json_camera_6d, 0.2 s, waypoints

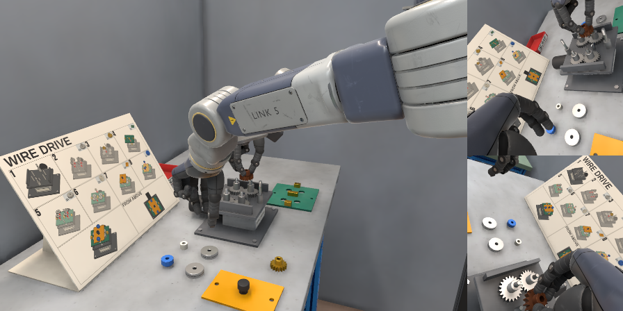R 34 35 903, 0 94 33, -96 10 -28, 9, tips 15 35 123, 24 59 125, 6 58 125, -10 42 57, -22 41 51. L -50 106 654, 0 94 33, 41 30 -86, 38, tips 15 -20 124, 24 -73 126, 7 -73 125, -10 -40 66, -21 -39 60. Base. Camera 486, 0 -94 -33
{"right": {"position": [0.034, 0.035, 0.903], "rotation": [0.294, 0.316, -0.902, -0.956, 0.096, -0.278], "gripper": 0.009, "thumb": [0.015, 0.035, 0.123], "index": [0.024, 0.059, 0.125], "middle": [0.006, 0.058, 0.125], "ring": [-0.010, 0.042, 0.057], "little": [-0.022, 0.041, 0.051]}, "left": {"position": [-0.050, 0.106, 0.654], "rotation": [0.913, -0.134, 0.386, 0.409, 0.301, -0.862], "gripper": 0.038, "thumb": [0.015, -0.020, 0.124], "index": [0.024, -0.073, 0.126], "middle": [0.007, -0.073, 0.125], "ring": [-0.010, -0.040, 0.066], "little": [-0.021, -0.039, 0.060]}, "base": [0.000, 0.000, 0.000]}

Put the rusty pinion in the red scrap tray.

{"right": {"position": [0.025, 0.008, 0.918], "rotation": [0.269, 0.317, -0.910, -0.963, 0.082, -0.256], "gripper": 0.000, "thumb": [0.017, 0.053, 0.117], "index": [0.022, 0.049, 0.121], "middle": [0.005, 0.050, 0.121], "ring": [-0.011, 0.042, 0.057], "little": [-0.021, 0.042, 0.051]}, "left": {"position": [-0.050, 0.106, 0.654], "rotation": [0.913, -0.134, 0.386, 0.408, 0.301, -0.862], "gripper": 0.038, "thumb": [0.015, -0.020, 0.124], "index": [0.024, -0.073, 0.126], "middle": [0.007, -0.073, 0.125], "ring": [-0.010, -0.040, 0.066], "little": [-0.021, -0.039, 0.059]}, "base": [0.000, 0.000, 0.000]}
